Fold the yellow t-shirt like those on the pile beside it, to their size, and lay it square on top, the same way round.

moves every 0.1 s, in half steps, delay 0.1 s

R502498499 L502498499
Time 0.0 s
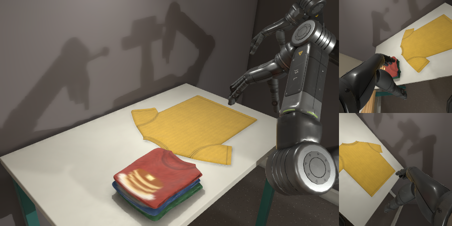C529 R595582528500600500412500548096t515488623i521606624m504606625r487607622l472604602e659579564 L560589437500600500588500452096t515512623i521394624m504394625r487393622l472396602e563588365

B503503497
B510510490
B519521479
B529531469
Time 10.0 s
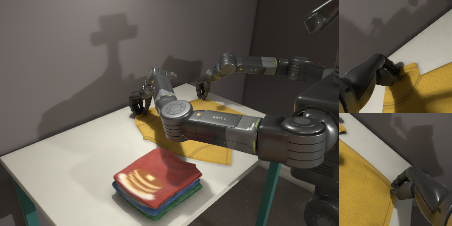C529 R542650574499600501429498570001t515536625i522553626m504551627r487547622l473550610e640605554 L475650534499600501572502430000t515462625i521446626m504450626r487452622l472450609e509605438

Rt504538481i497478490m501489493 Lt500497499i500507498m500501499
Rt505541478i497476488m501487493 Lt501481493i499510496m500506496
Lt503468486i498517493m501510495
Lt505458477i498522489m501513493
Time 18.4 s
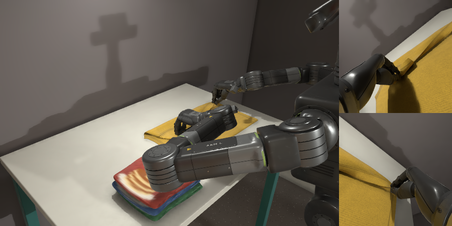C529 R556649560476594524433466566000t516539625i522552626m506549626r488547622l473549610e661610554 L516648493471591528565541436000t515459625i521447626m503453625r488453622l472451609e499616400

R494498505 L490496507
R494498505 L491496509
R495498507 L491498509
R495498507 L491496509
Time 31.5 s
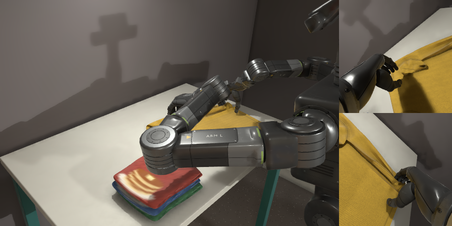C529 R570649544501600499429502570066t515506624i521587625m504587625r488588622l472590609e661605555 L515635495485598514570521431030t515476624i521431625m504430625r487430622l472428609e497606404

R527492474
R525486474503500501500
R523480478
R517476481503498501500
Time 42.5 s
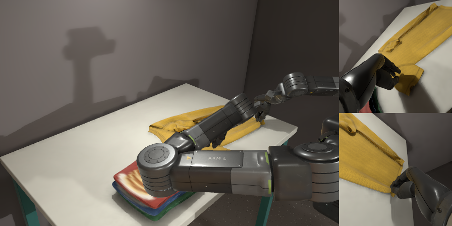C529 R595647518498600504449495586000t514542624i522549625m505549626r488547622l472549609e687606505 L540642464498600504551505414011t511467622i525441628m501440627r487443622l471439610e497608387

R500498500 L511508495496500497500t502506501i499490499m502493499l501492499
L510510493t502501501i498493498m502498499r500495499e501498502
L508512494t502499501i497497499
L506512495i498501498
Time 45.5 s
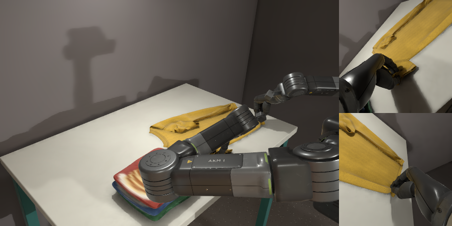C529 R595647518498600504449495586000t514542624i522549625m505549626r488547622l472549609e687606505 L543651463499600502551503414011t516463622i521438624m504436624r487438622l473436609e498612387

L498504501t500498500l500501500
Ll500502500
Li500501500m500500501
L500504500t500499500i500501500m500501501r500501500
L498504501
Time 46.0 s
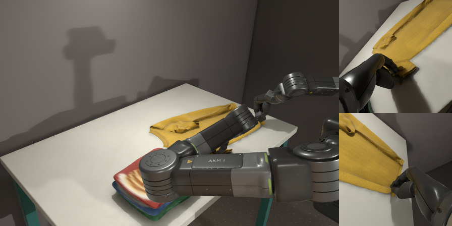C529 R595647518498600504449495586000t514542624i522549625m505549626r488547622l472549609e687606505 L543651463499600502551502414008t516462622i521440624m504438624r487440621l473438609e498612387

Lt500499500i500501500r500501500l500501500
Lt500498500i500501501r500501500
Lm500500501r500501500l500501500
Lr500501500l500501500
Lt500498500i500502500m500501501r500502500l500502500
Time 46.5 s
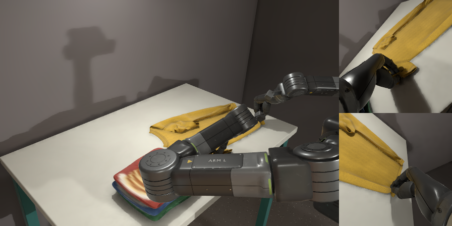C529 R595647518498600504449495586000t514542624i522549625m505549626r488547622l472549609e687606505 L543651464499600502551503414004t516460622i521442624m504440624r487442621l473440609e498612387

Lt500497500m500501500
Lm500501500r500502500l500502500
Lt500497499i500502500m500501500r500502500l500502500
Lt500497499i500503500m500502500
Lr500502500
Lt500496499i500503499l500501500
Ll500501500
Li500503499m500502500r500501500
hold
Ll500501500
hold
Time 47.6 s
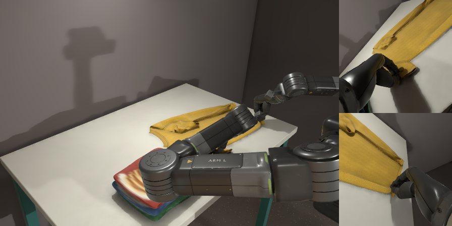C529 R595647518498600504449495586000t514542624i522549625m505549626r488547622l472549609e687606505 L542651464499600503551503414001t516459623i521443625m504443625r487446622l472445609e498612387

hold
Lt500495499
L501502497
L500498500i500504499r500501500
L498494501m500502499l500501500
L497488504t500495498
L495482504501500502500r500501500
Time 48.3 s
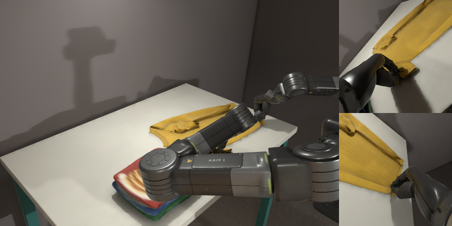C529 R595647518498600504449495586000t514542624i522549625m505549626r488547622l472549609e687606505 L542651464499600502551502414001t516459623i521444625m504443625r487447622l472445609e498612388

L496478506503500501500i499504499
L496476506503500501500m500502500
L497476508
L497476508503500501500
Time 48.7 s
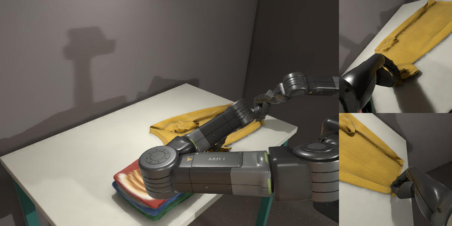C529 R595647518498600504449495586000t514542624i522549625m505549626r488547622l472549609e687606505 L541647466499600503551503414000t515459623i521444625m504443624r487448622l472446609e498610388

L496480506t501494498l500501500
L497482504501500502500i500505498
L497484504
L499490503
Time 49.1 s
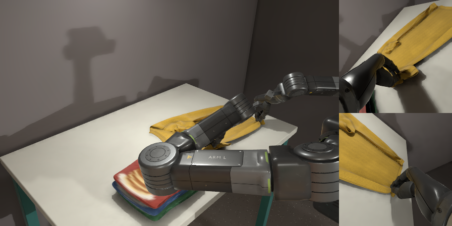C529 R595647518498600504449495586000t514542624i522549625m505549626r488547622l472549609e687606505 L540643467498600504551504414000t515459623i521444625m504444625r487448622l472446609e497608389

Li500504499
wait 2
Lm500502499r500501500
hold
L500494500
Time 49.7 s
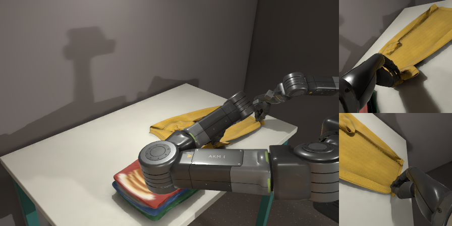C529 R595647518498600504449495586000t514542624i522549625m505549626r488547622l472549609e687606505 L540642468497600504551505414000t516459623i521444625m504444625r487449622l472447609e497608390

R500496500 L499490503
R499494503 L496486506
R497492504 L495484509
R497492504497500499500 L492482511499500498500
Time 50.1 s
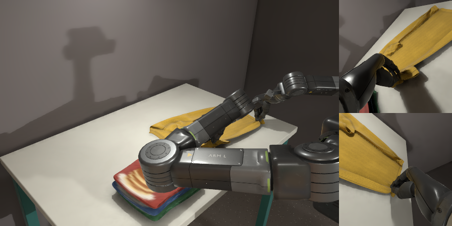C529 R594646518498600504449495586000t514542624i522549625m505549626r488547622l472549609e687606505 L540640469497600504550505414000t516459623i521444625m504444625r487449622l472447609e498607390

R498492505 L491480513497500499500e500482509
R496492506497500499500 L491480513496500497500
R496492506496500497500 L490478516
R495494509 L487482519496500497500
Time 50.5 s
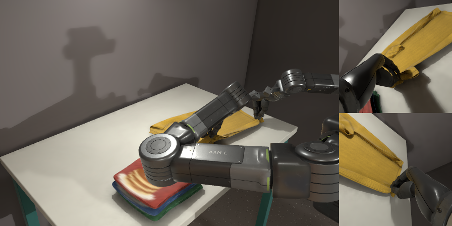C529 R593645520499600501449498586000t514542624i522549625m505549626r488547622l472549609e686605506 L537636472499600502551502414000t516459623i521444625m504444625r487449622l472447609e498604392

R495492509496500497500 L486484522495500498500
R494492510495500498500 L485486525495500498500
R493492512494500496500 L484486528496500497500
R494492514494500496500 L481488529494500496500
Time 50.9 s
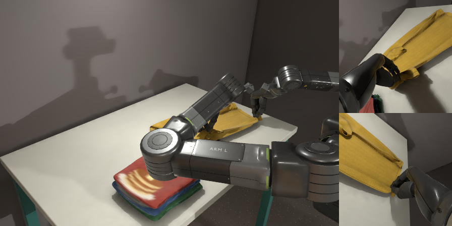C529 R592644522500600498449502586000t514542624i522549625m505549626r488547622l472549609e684604506 L534634477501600498551498414000t516459623i521444625m504444625r487449622l472447609e498603395

R494492514493500495500 L480492532493500495500
R494494514493500495500 L480494532493498495500
R492496515494500496500 L480496532494498496500
R492498515492500497500 L480500532494500496500
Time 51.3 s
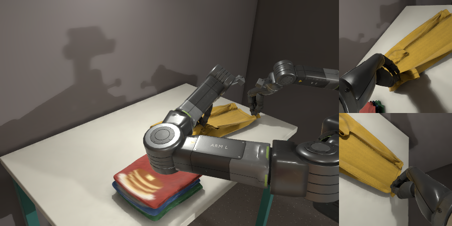C529 R591643525504600493449508586000t514542624i522549625m505549626r488547622l472549609e681602507 L530633483505600493551492414000t516459623i521444625m504444625r487449622l472447609e500602399

R492502515492500497500 L480506532494500496500
R494504514494500496500 L480512532494500496500
R494506512494500496500 L481514529494500496500
R494506512494500496500 L484516526494500496500
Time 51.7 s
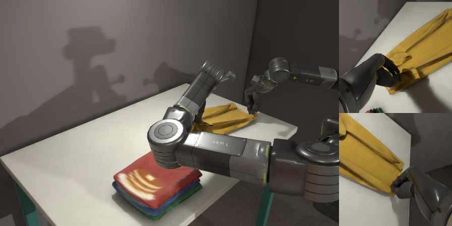C529 R589644528507599487449515585000t514542624i522549625m505549626r488547622l472549609e677602507 L526635491508599487550485415000t516459623i521444625m504444625r487449622l472447609e502602405

R494506510494500496500 L485516525495500498500
R495504509496502495500 L486514522495500498500
R495504509496500497500 L488512521496500497500
R495504507496500497500 L489512519496500497500e509496518
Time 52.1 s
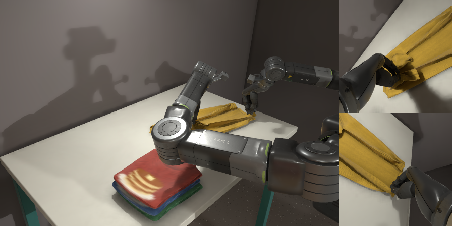C529 R588645531510598483450519584000t514542624i522549625m505549626r488547622l472549609e674602507 L523638496510598483550480416000t516459623i521444625m504444625r487449622l472447609e505603410

R496504506496500497500 L490512516496500497500
R498502505496500497500 L491508513497500499500
R497502504497500499500 L493508512497500499500
R497502504497500499500 L494508512497500499500
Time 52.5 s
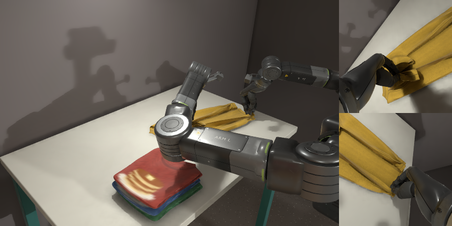C529 R587647532512597481450522584000t514542624i522549625m505549626r488547622l472549609e672602507 L521641499511597481550477416000t516459623i521444625m504444625r487449622l472447609e506602412

R499502503497500499500 L495508509
R500500500497500499500 L495506504499500498500
R500498500
hold
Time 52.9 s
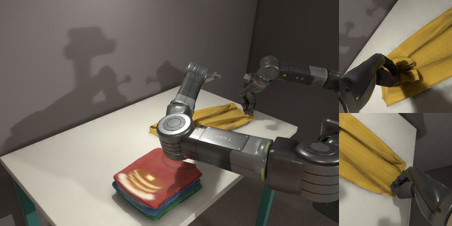C529 R587647532512597479451524583000t514542624i522548625m505549626r488547622l472549609e671603507 L520642501513597479549476416000t516459623i521444625m504444625r487449622l472447609e507603414

hold
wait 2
R500498500 L500498500498500501500
R500500500499500498500 L497500504
R499500503 L497502508497500499500
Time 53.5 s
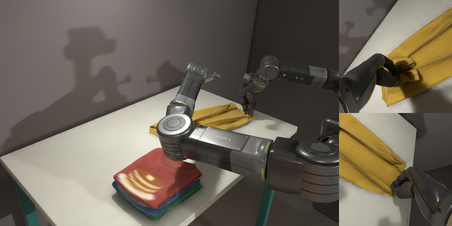C529 R586647533512597479451524583000t514542624i522548625m505549626r488547622l472549609e670602507 L520642501512597479549475417000t516459623i521444625m504444625r487449622l472447609e508603414

R498500505497500499500 L495504509
R496500506496500497500 L494506512496500497500
R496502506496500497500 L494506512
R496502506496500497500 L494506512496500497500
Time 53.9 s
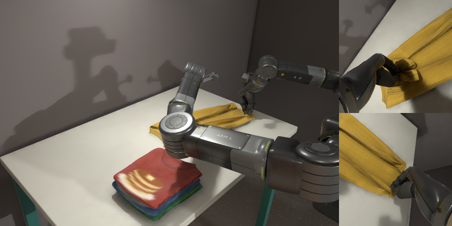C529 R586648534514596477451527583000t514542624i522549625m505549626r488547622l472549609e669602507 L519644503514596477549473417000t516459623i521444625m504444625r487449622l472447609e509603416

R498500505497500499500 L494506510
R498500505497500499500 L494504510497500499500
R498500505497500499500 L495504509497500499500
R497500504497500499500 L497504508
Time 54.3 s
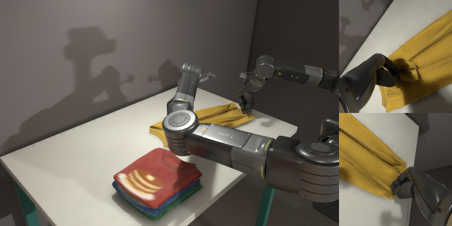C529 R585648535515596475451529582000t514542624i522549625m505549626r488547622l472549609e667602507 L517645505515596475549471418000t516459623i521444625m504444625r487449622l472447609e511603419

R497498504 L496502506
L499500503500500500500
hold
R501498497
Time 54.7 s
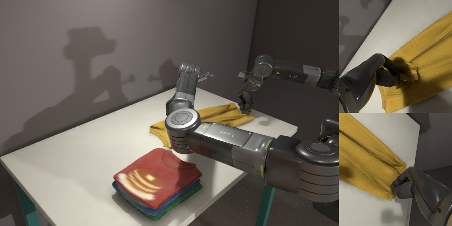C529 R585649536516595474451531582000t514542624i522549625m505549626r488547622l472549609e666602507 L516646507516595474548470418000t516459623i521444625m504444625r487449622l472447609e513603421

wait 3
Rt505534482
Rt503522489i498490495m500496496r499506501l499505501 Lt500500499i500500499m500497500r500495501l500495501
Rt501499498i499508500m499510499r499514501l499513501 L499496498t500510501i500491500m500490501r500486501l499488501
R501496497t501482501i500518501m499519500r499522500l500521500 Lt499517502i500485501m500486501r500482501l500485501
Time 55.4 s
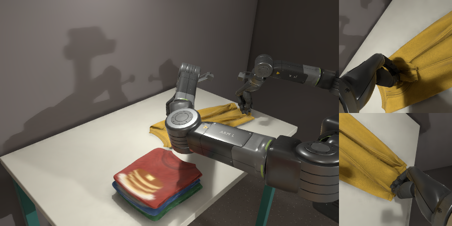C529 R585649536515595474451530582000t514543623i522550625m504551626r487550622l471552610e666602507 L517646507516595474548469418001t516460623i521444625m504443625r487446622l472444609e513603421

Rt501477502i499519501m500517500r500517500l501519499 Lt499517502i500486501m500488501r501488499l501485500
Rt500479502i499518500m500514500r501508499l501511499 Lm500493500r500491499l501490499
Rt500491500i499508499m500506500r501505500l501506499 Lt500505500
Rt500498500 Lr500497500
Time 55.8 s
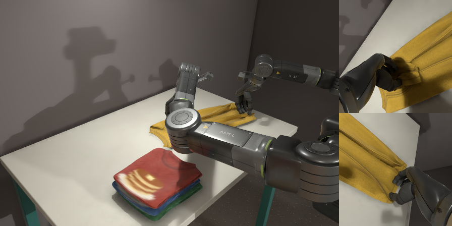C529 R585648536515595474451530582034t515522624i521571626m504571625r487569622l472572609e666602507 L516646507516595474548469418033t515477625i521429626m504429625r487429622l472427609e513603421

Rr500503500
Rt500501500
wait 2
R502496499 L501496497
hold
L501494497
R501496497
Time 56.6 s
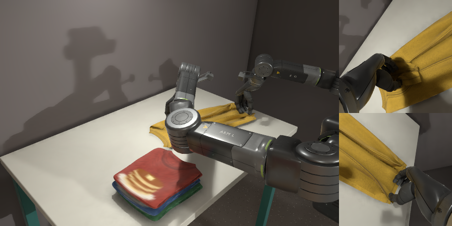C529 R585648536515595474451530582034t515522624i521571625m504571625r487571622l472574609e666602507 L516646507516595474548469418033t515478625i521429626m504429625r488428622l472427609e513602421

R501494497
L501496497
hold
R501496497499500498500 L502494499
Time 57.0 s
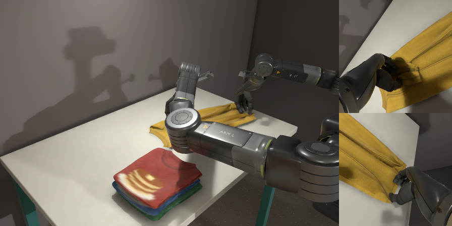C529 R585648536515595474451530582034t515522624i521571625m504571625r487571622l472574609e666602507 L516646507516595474548469418034t515478625i521429626m504429625r488428622l472427609e513602421

L502494499
R499492498500500500500 L502492499
R502490499503500501500 L501490497
R502488499504500503500 L501488497503500501500
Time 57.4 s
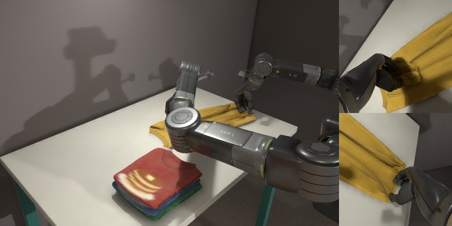C529 R585647536516595474451530582034t515522624i521571625m504571625r487571622l472574609e665601507 L517644507516595474548469418034t515478625i521429626m504429625r488428622l472427609e513602421

R503488496504500503500 L501486497504500503500
R503484496504500505500 L501484497506500504500
R503482496506500504500 L503482496506500504500
R503480496506500504500 L503482496506500504500
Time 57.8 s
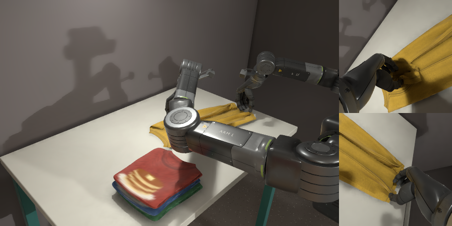C529 R585645536514596477451527583034t515522624i521571625m504571625r487571622l472574609e667601507 L516642507514596477549473417034t515478625i521429626m504429625r488428622l472426609e512601420

R503478496505500502500 L504480498506500504500
R504476498506500504500 L502478499506500504500
R505474497506500504500 L504476498506500504500
R506472495507500505500 L505476497506502504500
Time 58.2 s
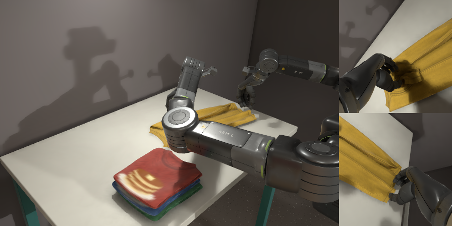C529 R585641536511597481450522584034t515522624i521571625m504571625r487571622l472574609e669599508 L517638507511598481550478416034t515478625i521429626m504429625r488428622l472427609e510600419

R508470494509500505500 L507476497508504503500
R513468494509500505500 L510476497509508505500
R516466492506500504500 L513474496509514505500
R522466490506500504500 L518474496507520505500e492486493
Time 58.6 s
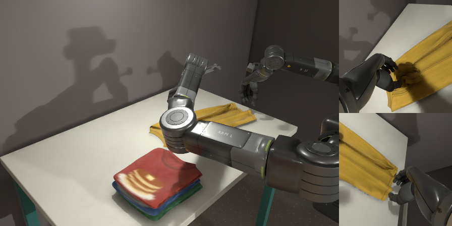C529 R588634535508599487450515585034t515522624i521571625m504571625r487571622l472574609e674597508 L519633507507599487545485412034t515478625i521429626m504429625r488428622l472426609e509599416

R525466488507500505500 L520474495506522504500e491490486
R527466487509500505500 L522476494508524503500
R529466486506500504500 L523476493508526503500
R531466485506500504500 L523478493507530501500
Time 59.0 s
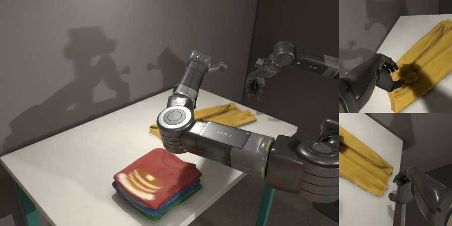C529 R592628533505600492449509586034t515522624i521572625m504571625r487571622l472574609e679595508 L522629507503600491532490406034t515478625i521429626m504429625r488428622l472426609e507598414

R531468487506500504500 L523478493507530501500
R530468488506500504500 L523478493507530501500
R529470486505500502500 L523480493507528501500
R527472487505500502500 L520482495506526499500
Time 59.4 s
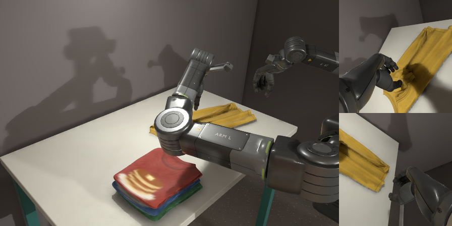C529 R599621531502600497449504586034t515522624i521572625m504571625r487571622l472574609e687593506 L527625506500600496509496400034t515478625i521429626m504429625r488428622l472426609e505598412

R523476489504500503500 L517484494506524499500
R522478491504500503500 L517486494504520500500
R518482491 L513488496504516500500
R511488495503500501500 L507492497502510499500
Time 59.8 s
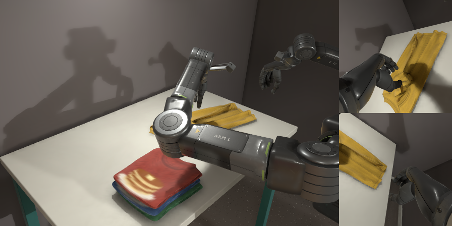C529 R603617529500600500449501586034t515522624i521572625m504571625r487571622l472574609e692592505 L531622505499600500494500400034t515478625i521429626m504429625r488428622l472426609e505599411

hold
L501498497
hold
R501498497
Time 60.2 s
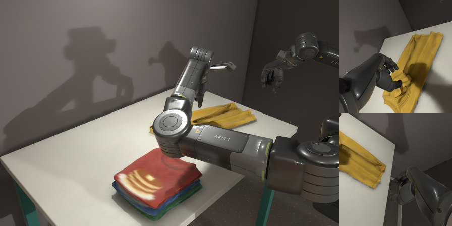C529 R604617529500600500449500586034t515522624i521572625m504571625r487571622l472574609e692591505 L531622505500600500492500400034t515478625i521429626m504429625r488428622l472426609e505599411

hold
hold
R501496497
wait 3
B504501500
B514504500
R497500499 B527509500
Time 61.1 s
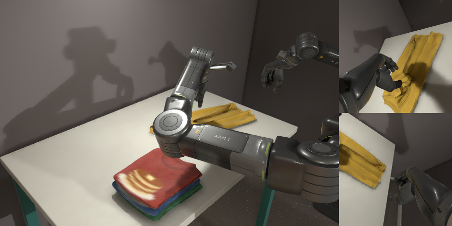C529 R604616529500600500449500586034t515522624i521572625m504571625r487571622l472574609e692591506 L531621505500600500492500400034t515478625i521429626m504429625r488428622l472426609e505599411

B539513500
L490504503 B547515500
B548515500
B543513500
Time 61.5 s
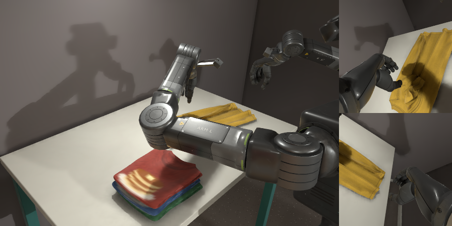C529 R592617539500600500449500586034t515522624i521572625m504571625r487571622l472574609e680592516 L519622516500600500492500400034t515478625i521429626m504429625r488428622l472426609e493599421

B533510500
B518506500
hold
hold
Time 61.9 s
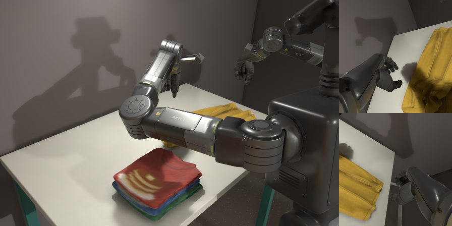C529 R580617550500600500449500586034t515522624i521572625m504571625r487571622l472574609e670591526 L507622526500600499492499400034t515478625i521429626m504429625r488428622l472426609e482598431

hold
hold
hold
hold
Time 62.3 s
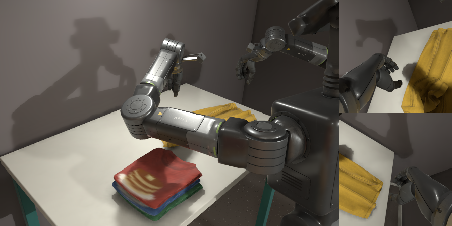C529 R581617549500600500449500586034t515522624i521572625m504571625r487571622l472574609e670592525 L508622525500600500492500400034t515478625i521429626m504429625r488428622l472426609e482599431

hold
hold
hold
hold
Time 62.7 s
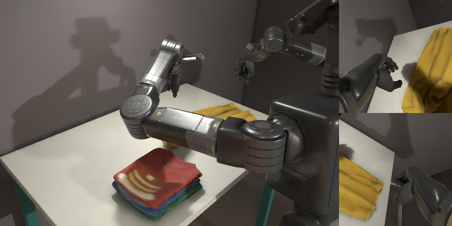C529 R581617549500600500449500586034t515522624i521572625m504571625r487571622l472574609e670591525 L508622525500600500492500400034t515478625i521429626m504429625r488428622l472426609e482599431

hold
hold
R499502494496500502500
R499506489490500503500
